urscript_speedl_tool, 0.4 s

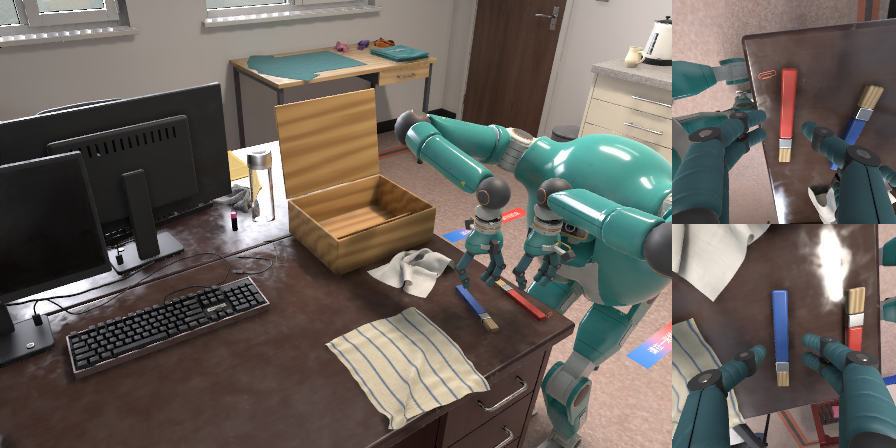R 344 737 987, 0 100 0, 95 0 31, 39, tips 0 -29 146, 12 27 147, -12 28 147. L 474 735 982, -1 100 1, -90 0 -43, 39, tips 0 29 145, 12 -27 147, -12 -28 147. Base. Camera 810, 0 51 86, 100 -1 0

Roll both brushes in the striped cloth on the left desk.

speedl(in_tool([0.001, -0.002, 0.010, 0.00, 0.00, 0.00]), a=5) # right
rq_move(176) # right
set_thumb([0.000, 0.000, 0.000]) # right
set_index([0.000, 0.000, 0.000]) # right
set_middle([0.000, 0.000, 0.000]) # right
speedl(in_tool([0.000, 0.003, 0.010, 0.00, 0.00, 0.00]), a=5) # left
rq_move(176) # left
set_thumb([0.000, 0.000, 0.000]) # left
set_index([0.000, 0.000, 0.000]) # left
set_middle([0.000, 0.000, 0.000]) # left
set_base([0.000, 0.000, 0.000])
